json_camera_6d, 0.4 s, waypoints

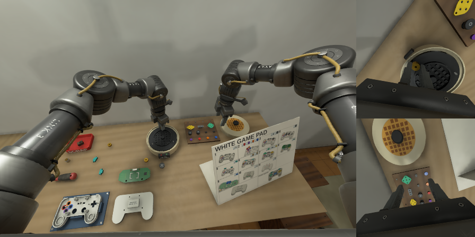R 233 2 741, 2 66 76, 12 75 -65, 64. L -97 48 785, 2 66 75, 61 59 -53, 20. Base. Camera 700, -2 -65 -76
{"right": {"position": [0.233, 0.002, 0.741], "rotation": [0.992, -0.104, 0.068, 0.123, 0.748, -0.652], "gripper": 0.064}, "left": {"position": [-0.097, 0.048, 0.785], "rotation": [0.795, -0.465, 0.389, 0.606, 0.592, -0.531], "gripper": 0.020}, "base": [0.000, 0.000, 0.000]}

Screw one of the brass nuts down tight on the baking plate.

{"right": {"position": [0.234, 0.002, 0.742], "rotation": [0.993, -0.098, 0.071, 0.120, 0.752, -0.649], "gripper": 0.064}, "left": {"position": [-0.097, 0.048, 0.785], "rotation": [0.954, 0.215, -0.209, -0.299, 0.719, -0.627], "gripper": 0.000}, "base": [0.000, -0.001, 0.000]}
